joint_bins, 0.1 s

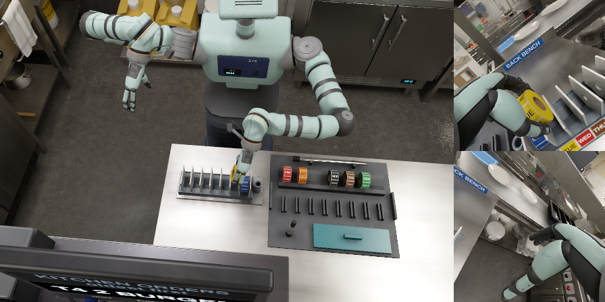R joints 131 95 -75 118 -131 131 -157, 396 -301 363, 0 0 -100, 92 -39 0, 81, tips 13 -10 103, 18 89 104, 3 90 105. L joints 87 42 -59 109 87 -102 118, 517 4 134, 0 -22 -97, -100 1 0, 52, tips 13 -7 104, 20 -71 105, 5 -71 105. Torso joints 232. Base. Camera 1071 10 1249, -50 -4 -87, -8 100 0

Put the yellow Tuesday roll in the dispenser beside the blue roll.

128 128 128 128 128 128 128 255 128 128 128 128 128 128 128 128 128 127 128 128 129 127 128 128 118 129 129 129 128 128 128 128 128 128 128 128 128 128
